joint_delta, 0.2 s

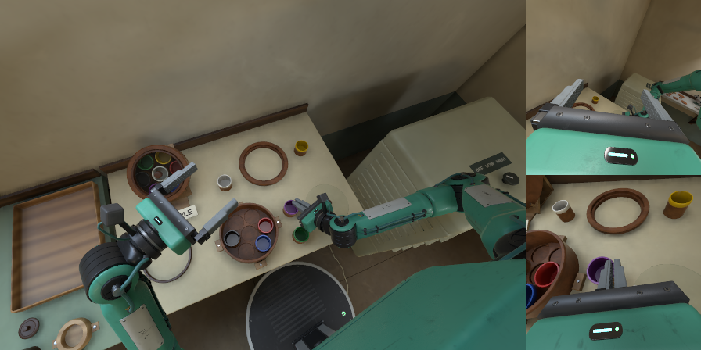R joints 20 45 -78 124 -24 -68 -99, 428 -140 59, 78 13 -62, 17 -99 1, 5. L joints 15 19 1 133 -92 72 -21, 468 109 443, 29 -96 -7, -95 -29 13, 110. Torso joints 786. Camera 279 116 871, 34 -23 -91, -50 -86 3

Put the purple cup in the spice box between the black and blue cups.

R523496499547535472456495
